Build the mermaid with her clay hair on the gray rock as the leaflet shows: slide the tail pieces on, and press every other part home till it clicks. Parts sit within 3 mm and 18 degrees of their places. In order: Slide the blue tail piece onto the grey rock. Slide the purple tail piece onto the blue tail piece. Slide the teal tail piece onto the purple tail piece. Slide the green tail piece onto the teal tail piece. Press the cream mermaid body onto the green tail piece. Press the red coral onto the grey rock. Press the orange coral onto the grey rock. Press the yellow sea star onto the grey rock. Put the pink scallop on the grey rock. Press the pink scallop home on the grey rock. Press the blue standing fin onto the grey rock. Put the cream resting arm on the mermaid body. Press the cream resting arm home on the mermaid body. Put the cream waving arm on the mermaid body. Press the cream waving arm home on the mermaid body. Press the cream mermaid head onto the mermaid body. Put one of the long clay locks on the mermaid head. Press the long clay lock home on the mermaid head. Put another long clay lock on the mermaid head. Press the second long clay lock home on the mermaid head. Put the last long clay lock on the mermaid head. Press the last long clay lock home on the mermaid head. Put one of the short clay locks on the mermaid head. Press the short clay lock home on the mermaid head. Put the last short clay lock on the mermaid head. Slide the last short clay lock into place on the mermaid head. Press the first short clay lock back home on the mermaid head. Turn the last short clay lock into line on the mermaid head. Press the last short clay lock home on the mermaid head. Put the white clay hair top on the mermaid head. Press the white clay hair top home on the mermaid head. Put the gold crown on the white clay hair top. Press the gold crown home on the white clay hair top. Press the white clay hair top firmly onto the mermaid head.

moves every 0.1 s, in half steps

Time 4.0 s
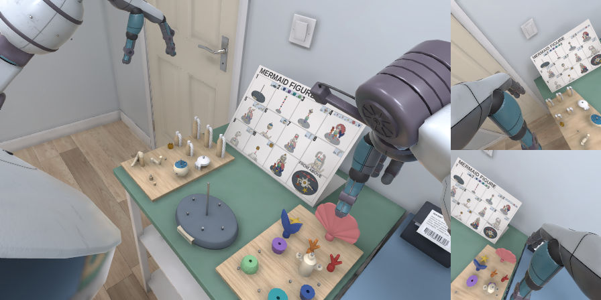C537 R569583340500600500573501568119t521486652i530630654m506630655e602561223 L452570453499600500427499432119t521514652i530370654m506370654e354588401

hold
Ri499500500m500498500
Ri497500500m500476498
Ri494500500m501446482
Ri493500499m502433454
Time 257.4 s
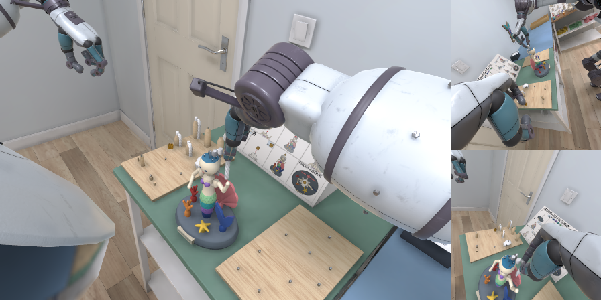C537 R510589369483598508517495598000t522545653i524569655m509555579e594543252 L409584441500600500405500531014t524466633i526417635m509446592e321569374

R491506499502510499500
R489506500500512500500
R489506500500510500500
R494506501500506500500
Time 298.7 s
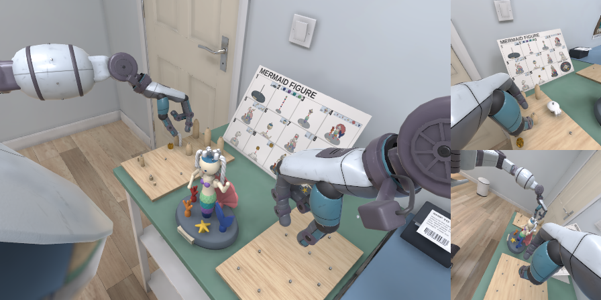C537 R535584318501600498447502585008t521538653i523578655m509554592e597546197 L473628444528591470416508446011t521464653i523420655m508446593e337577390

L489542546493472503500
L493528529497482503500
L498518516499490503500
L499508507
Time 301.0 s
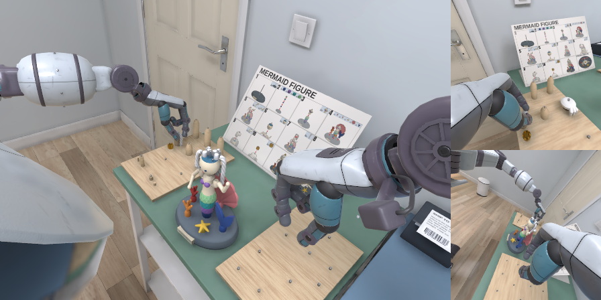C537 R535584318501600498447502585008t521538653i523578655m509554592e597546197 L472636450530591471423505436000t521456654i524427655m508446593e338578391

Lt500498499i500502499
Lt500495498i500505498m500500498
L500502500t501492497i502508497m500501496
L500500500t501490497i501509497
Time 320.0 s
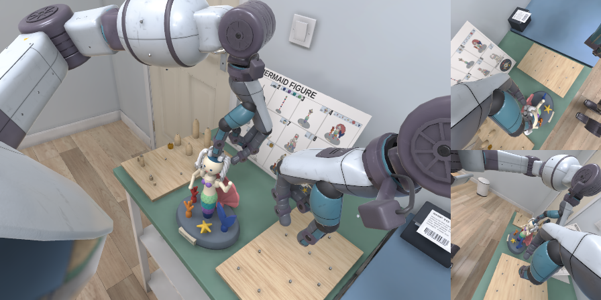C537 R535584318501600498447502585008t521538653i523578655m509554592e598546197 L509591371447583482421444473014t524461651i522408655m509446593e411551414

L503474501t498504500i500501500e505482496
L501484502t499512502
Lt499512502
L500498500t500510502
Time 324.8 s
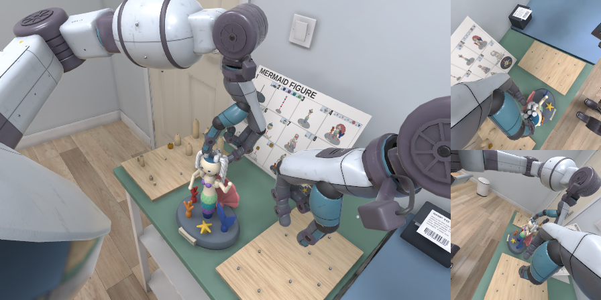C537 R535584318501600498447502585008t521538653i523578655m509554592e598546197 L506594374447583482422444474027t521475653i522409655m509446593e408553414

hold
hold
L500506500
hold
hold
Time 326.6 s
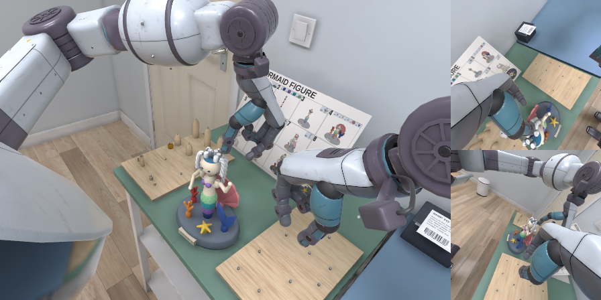C537 R535584318501600498447502585008t521538653i523578655m509554592e598546197 L518592371459590486415457471027t521474653i522409655m509446593e413552414

L520542487505500482500e488514503
L502536495503500488500e482520503
L496524502e484514503
hold
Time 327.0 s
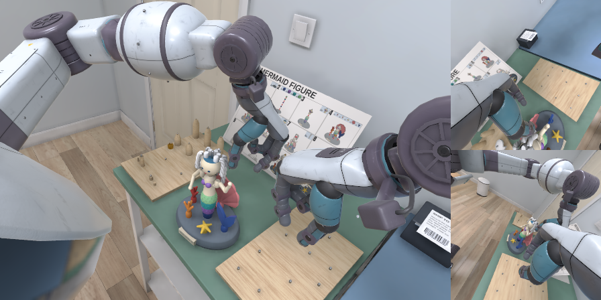C537 R535584318501600498447502585008t521538653i523578655m509554592e597546197 L521598370467594489411465470027t521475653i522409655m509446593e411555414

L500506500499500498500
hold
hold
hold
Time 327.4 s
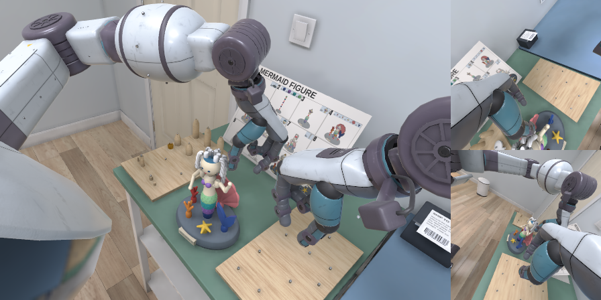C537 R535584318501600498447502585008t521538653i523578655m509554592e598546197 L521599370468594489411466470027t521475653i522409655m509446593e411555414

L498500501
L497498499
L496498500
L495498498
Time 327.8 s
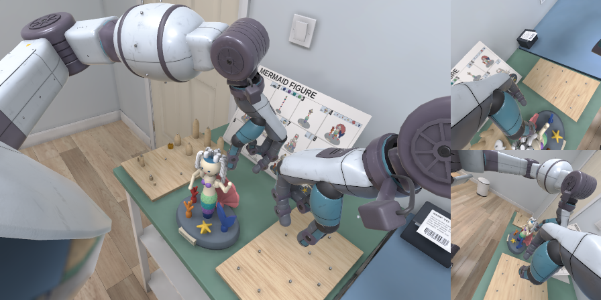C537 R535584318501600498447502585008t521538653i523578655m509554592e598546197 L520599370468594489411466470027t521475653i522409655m509446593e410555414

L493498499
L495498498
L496498500
L496500500
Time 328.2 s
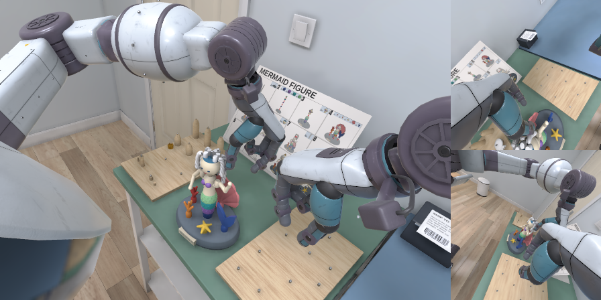C537 R535584318501600498447502585008t521538653i523578655m509554592e598546197 L519599370468594489411466470026t522474653i522409655m509446593e409555414

L497500499
L497500497
Lt499502500
L497500499
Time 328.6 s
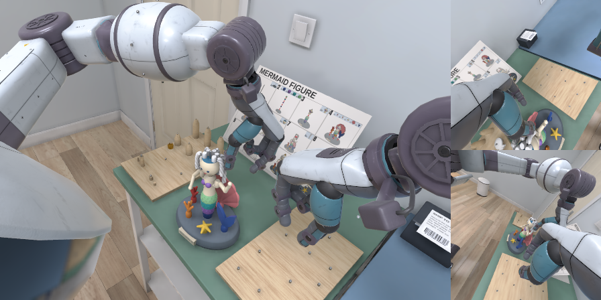C537 R535584318501600498447502585008t521538653i523578655m509554592e598546197 L519598369468594489411466470026t522474653i522409655m509446593e409555414

L497500499
hold
L497502499
L495502498t499503500
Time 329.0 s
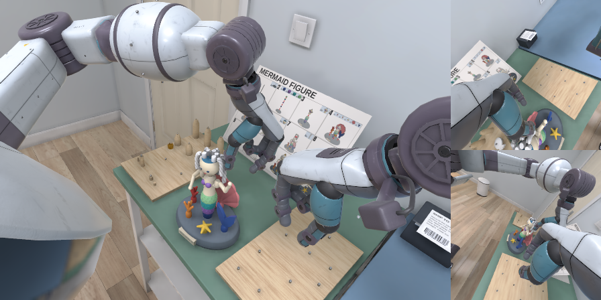C537 R535584318501600498447502585008t521538653i523578655m509554592e598546197 L519599369468594489411466470026t522474653i522409655m509446593e409555414

L500500500
L499500503
hold
Lt499500500
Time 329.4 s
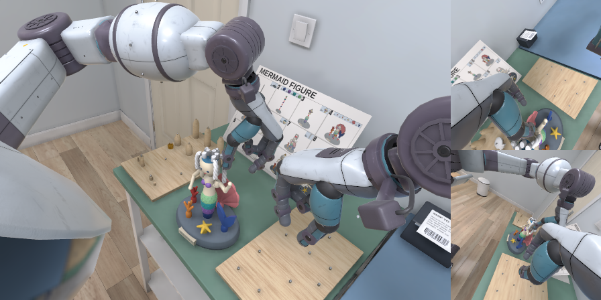C537 R535584318501600498447502585008t521538653i523578655m509554592e598546197 L518599369468594489411466470029t521477653i522409655m509446593e408555414

Lt500499500
hold
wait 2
L498500501
hold
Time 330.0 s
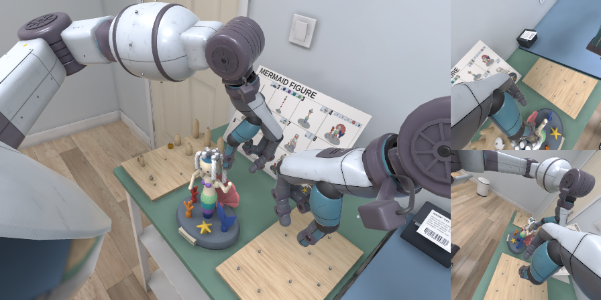C537 R535584318501600498447502585008t521538653i523578655m509554592e598546197 L518599369468594489411466470028t521476653i522409655m509446593e408555414

hold
L499500498
L498492496
L496482495
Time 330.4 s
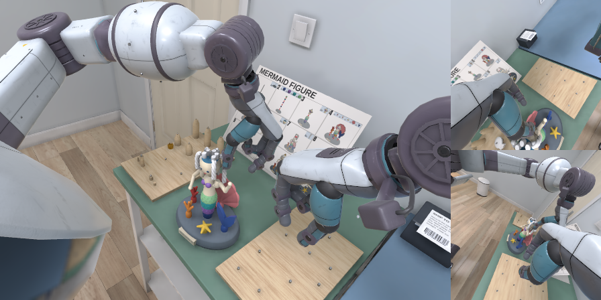C537 R535584318501600498447502585008t521538653i523578655m509554592e598546197 L518597369468594489411466470028t521476653i522409655m509446593e408555414

L492468491
L484464487
L468466486
L453476487
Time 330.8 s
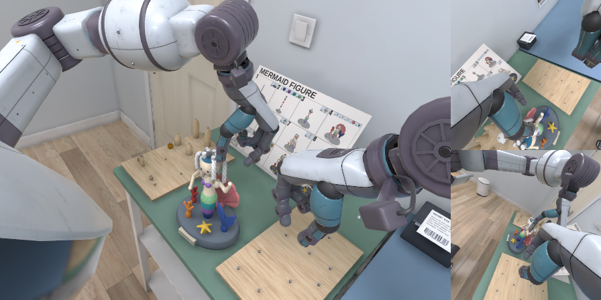C537 R535584318501600498447502585008t521538653i523578655m509554592e597546197 L513591366468594489411466470028t521476653i522409655m509446593e406553414

L455498496
L466518502
L483522505e478506499
L493516505
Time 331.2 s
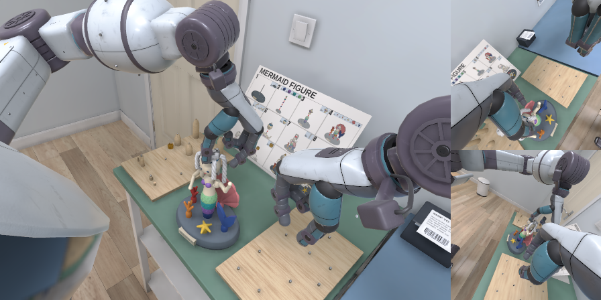C537 R535584318501600498447502585008t521538653i523578655m509554592e597546197 L507593367468594489411466470028t521476653i522409655m509446593e399555414

hold
hold
L500500500
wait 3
L501500497
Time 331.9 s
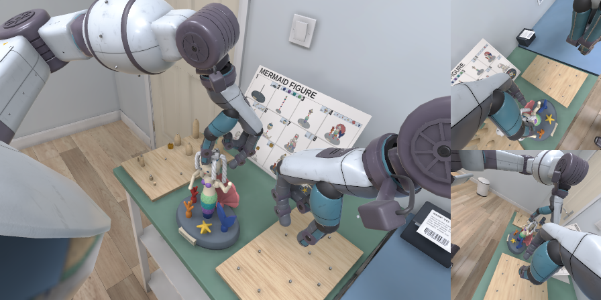C537 R535584318501600498447502585008t521538653i523578655m509554592e597546197 L507594367468594489411466470028t521476653i522409655m509446593e398555414

L503500497
hold
L504500498
hold
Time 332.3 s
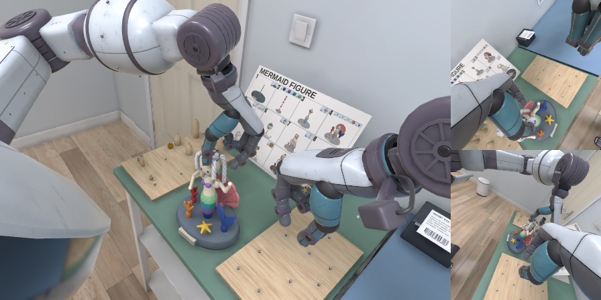C537 R535584318501600498447502585008t521538653i523578655m509554592e598546197 L507594366468594489411466470028t521476653i522409655m509446593e399555414

L502500499
L502498499
L504500498
L504500498
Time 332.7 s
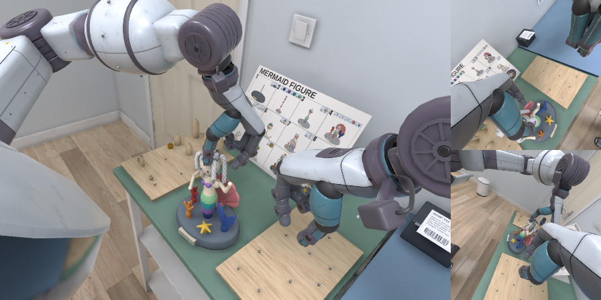C537 R535584318501600498447502585008t521538653i523578655m509554592e598546197 L508594366468594489411466470028t521476653i522409655m509446593e400554414

hold
L502500499
L504500498
hold
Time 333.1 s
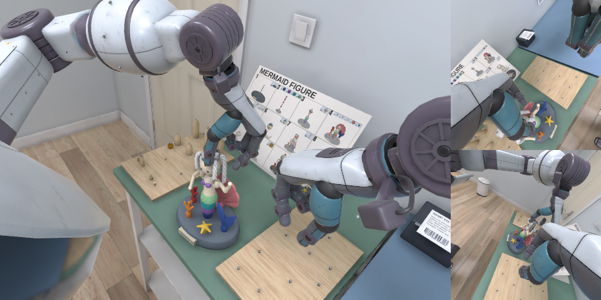C537 R535584318501600498447502585008t521538653i523578655m509554592e598546197 L509594366468594489411466470028t521476653i522409655m509446593e401554414

L504500498
hold
L502500499
L503500501
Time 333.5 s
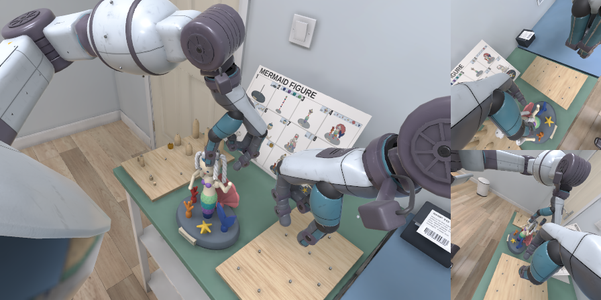C537 R535584318501600498447502585008t521538653i523578655m509554592e598546197 L509594366468594489411466470028t521476653i522409655m509446593e401554414

L504500500
hold
L502500499
L502500499
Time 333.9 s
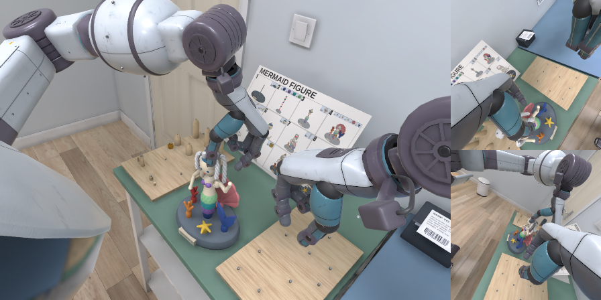C537 R535584318501600498447502585008t521538653i523578655m509554592e598546197 L510594366468594489411466470028t521476653i522409655m509446593e402554414

hold
hold
L498500501
L496500502
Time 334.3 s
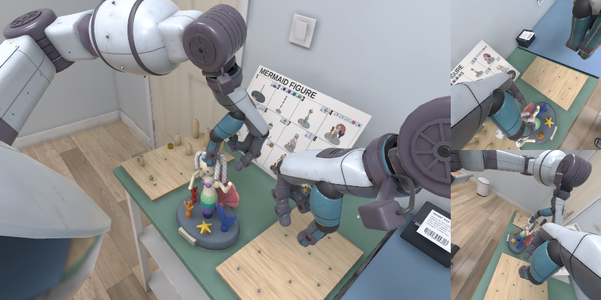C537 R535584318501600498447502585008t521538653i523578655m509554592e597546197 L510594366468594489411466470028t521476653i522409655m509446593e402554414

hold
hold
hold
L498486501
L494472502
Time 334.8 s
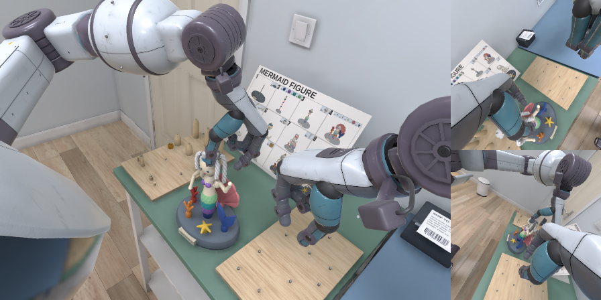C537 R535584318501600498447502585008t521538653i523578655m509554592e598546197 L509593366468594489411466470028t521476653i522409655m509446593e401554414

L488458512
L477452523
L459446537503504497500e446488491
L440448548503508492500
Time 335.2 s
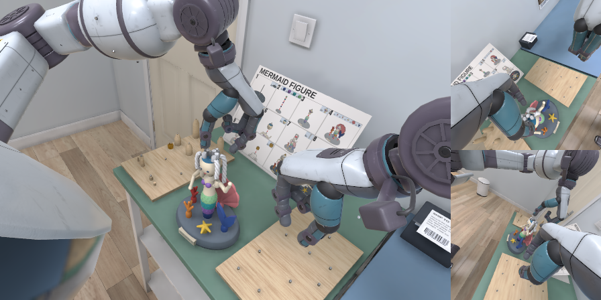C537 R535584318501600498447502585008t521538653i523578655m509554592e597546197 L505583370469594490410467471028t521476653i522409655m509446593e396552413

L420462552503510488500
L408476548504514483500
L400492541507518480500
L396500532506518478500
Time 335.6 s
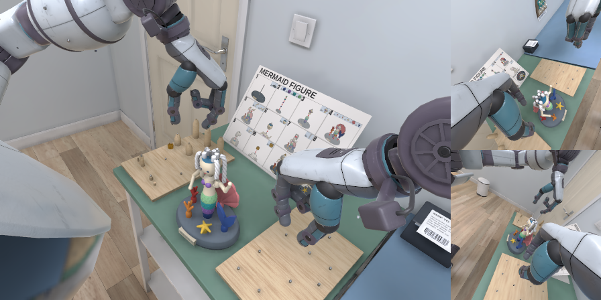C537 R535584318501600498447502585008t521538653i523578655m509554592e597546196 L487578381480598496404479479028t521476653i522409655m509446593e370559407

L395510524504518479500
L392514518502518480500
L393520515501516482500
L395520515500514485500
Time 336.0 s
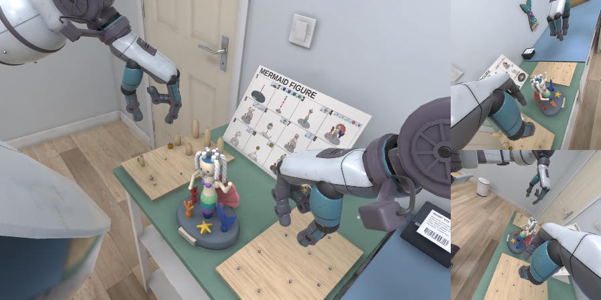C537 R535584318501600498447502585008t521538653i523578655m509554592e598546196 L466580385495600500401495491028t521476653i522409655m509446593e339571391

L401518517501510491500e396546410
L408514520500506496500e421542423
L425510524e444532441
L444506522498500501500e463518459
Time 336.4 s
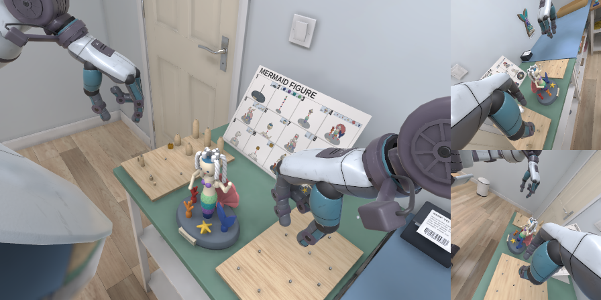C537 R535584318501600498447502585008t521538653i523578655m509554592e598546197 L447583389501600501400501497028t521476653i522409655m509446593e321579374

L463504516e481510476
L481502511e493506488
L492500506e499504498
hold
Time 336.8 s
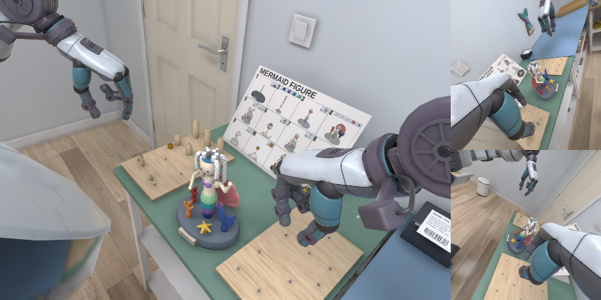C537 R535584318501600498447502585008t521538653i523578655m509554592e598546197 L441584391500600500400500496028t521476653i522409655m509446593e318581371

hold
hold
hold
R494494507t500496500i500503500
R489490516t500493500i499506499
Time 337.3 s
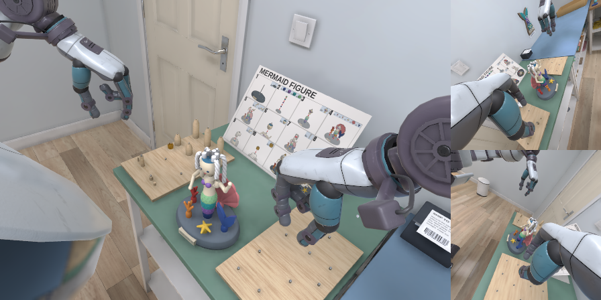C537 R534584319501600498447502585008t521538653i523579655m509554592e598546197 L441584391500600500400500496028t521476653i522409655m509446593e318581371

R481488532503496503500
R472492547509494507500i499504500
R466498558516490511500e510512539
R463504562522486515500e510522539
